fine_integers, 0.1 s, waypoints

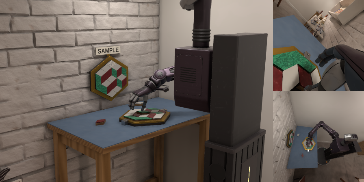R 465 -112 63, 16 26 -95, 18 94 28, 52, tips 13 5 104, 20 70 105, 5 70 106, -8 34 55, -18 33 50. Base. Camera -594 1069 494, 65 -73 -21, -74 -67 0
46487,-11223,6258,3114,29654,4152,5183,1338,520,10421,1967,6965,10477,524,6960,10574,-809,3386,5546,-1803,3301,5011,0,0,0

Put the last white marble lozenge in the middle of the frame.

47370,-13857,6610,5372,29724,3362,4858,1344,791,10422,1970,7005,10476,519,7035,10572,-813,3318,5426,-1773,3291,4992,-4,39,-2
